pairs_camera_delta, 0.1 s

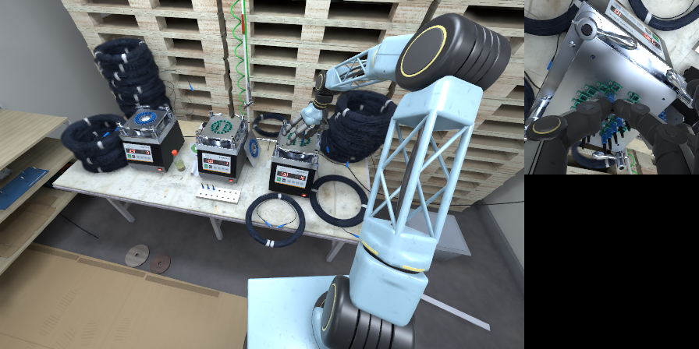R 209 -187 1020, -16 57 81, -95 14 -28, 0, tips 0 -12 175, 30 95 176, 0 10 178, -30 95 176. Base. Head -2 50. Camera 989, 0 -65 -76

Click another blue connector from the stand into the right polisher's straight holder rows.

position x=-4 y=-5 z=+6 rotation rx=-6.0 ry=+2.7 rz=-2.3 thumb thumb_x=+0 thumb_y=+10 thumb_z=-5 index index_x=+0 index_y=+0 index_z=+0 middle middle_x=+0 middle_y=-17 middle_z=-8 ring ring_x=+0 ring_y=+0 ring_z=+0 | base forward=+0 left=+0 turn_left=+0.0
